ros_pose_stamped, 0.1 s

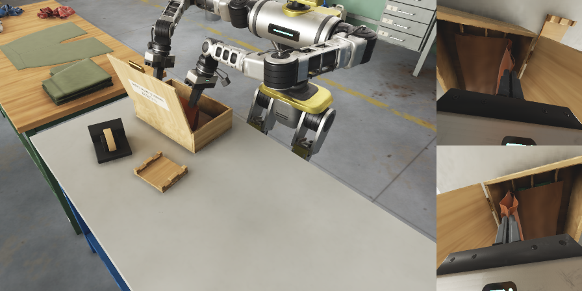R 362 -381 150, 36 5 -93, -93 0 -36, 2. L 362 -182 151, 35 -17 -92, 93 0 36, 3. Base. Camera 1009 524 780, -56 -51 -66, -67 74 0
right_pose: {position: {x: 0.3615, y: -0.3810, z: 0.1495}, orientation: {x: -0.698, y: 0.691, z: -0.112, w: 0.150}}
right_gripper: {position: 0.0022}
left_pose: {position: {x: 0.3620, y: -0.1822, z: 0.1510}, orientation: {x: 0.703, y: 0.682, z: 0.068, w: 0.190}}
left_gripper: {position: 0.0025}
base: {forward: 0.0000, left: 0.0000, turn_left: 0.000}

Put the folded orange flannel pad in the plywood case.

right_pose: {position: {x: 0.3430, y: -0.3818, z: 0.1381}, orientation: {x: -0.699, y: 0.693, z: -0.103, w: 0.141}}
right_gripper: {position: 0.0000}
left_pose: {position: {x: 0.3431, y: -0.1820, z: 0.1392}, orientation: {x: 0.704, y: 0.685, z: 0.059, w: 0.179}}
left_gripper: {position: 0.0051}
